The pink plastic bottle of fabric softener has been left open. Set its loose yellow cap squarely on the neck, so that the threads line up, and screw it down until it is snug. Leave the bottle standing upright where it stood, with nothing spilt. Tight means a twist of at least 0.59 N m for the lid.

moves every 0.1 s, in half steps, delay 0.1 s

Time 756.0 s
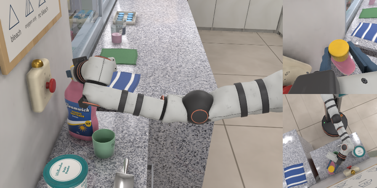C531 R447609463448543574582500557048e538603408

R504486498500496500500
R502484495500484500500
R501482488501470502500
R502482486503456501500
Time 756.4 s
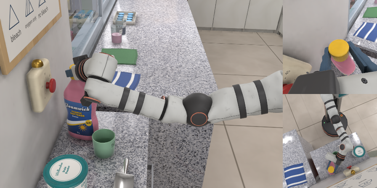C531 R446609462439544566574501567048e540608409

R501486484503444501500
R497488481504436503500
R493488481504434503500
R492488484504436503500
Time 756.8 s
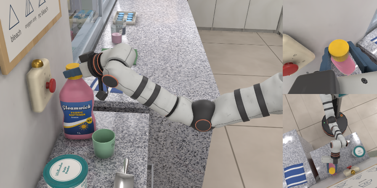C531 R445609459417544536541502591048e545615415

R496488484504438503500
R500488487504444503500
R503484489501450502500
R507484492501460502500
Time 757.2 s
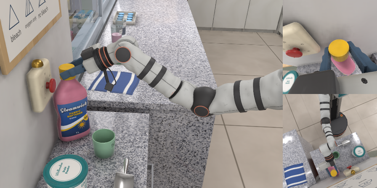C531 R442609457410543495495501600048e548612428

R509486495502472504500
R507488496502486504500
R505488497
hold
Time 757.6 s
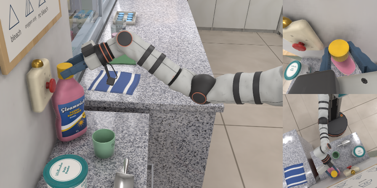C531 R442608456412542479477501597048e547605434

hold
hold
hold
R509490495504500503500
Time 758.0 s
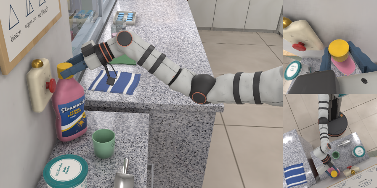C531 R442608456412542479477501597048e547605434

R509488495
hold
hold
hold
